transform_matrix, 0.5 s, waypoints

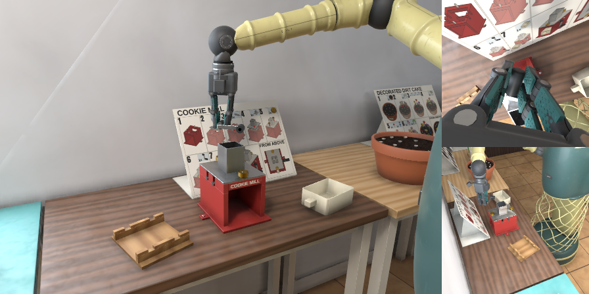R 769 -32 246, 2 2 -100, -82 -57 -3, 20. Base. Camera 58 620 469, 71 -64 -30, -67 -74 -1
matrix: 0.573 -0.819 0.022 0.769 -0.819 -0.573 0.016 -0.032 -0.001 -0.027 -1.000 0.246; gripper: 0.020
base: 0.000 0.000 0.000

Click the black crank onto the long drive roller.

matrix: 0.046 -0.999 0.012 0.685 -0.999 -0.046 0.008 -0.133 -0.007 -0.012 -1.000 0.191; gripper: 0.000
